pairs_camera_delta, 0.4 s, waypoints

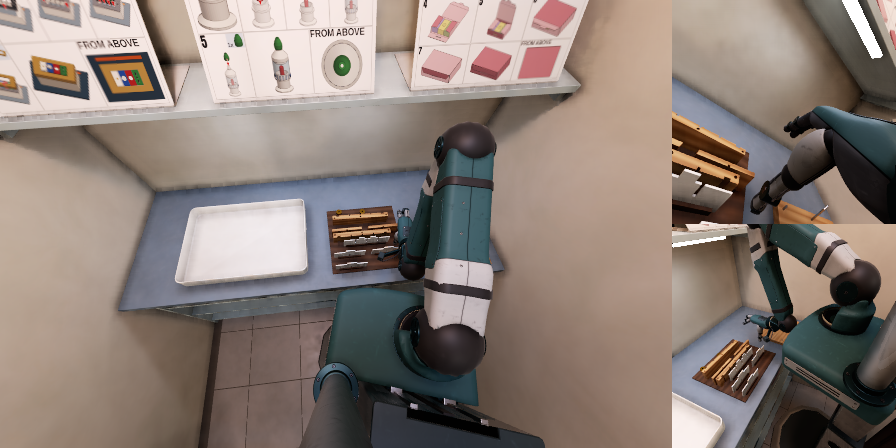R 236 12 882, 5 0 100, 17 -99 -1, 96, tips 15 -12 123, 21 106 124, 4 106 125. Base. Camera 964, 0 -48 -88

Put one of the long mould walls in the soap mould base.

position x=+0 y=+0 z=+0 grip=-19 thumb thumb_x=+18 thumb_y=+19 thumb_z=+2 index index_x=+1 index_y=-12 index_z=+4 middle middle_x=+0 middle_y=-19 middle_z=+1 | base forward=+0 left=+0 turn_left=+0.0
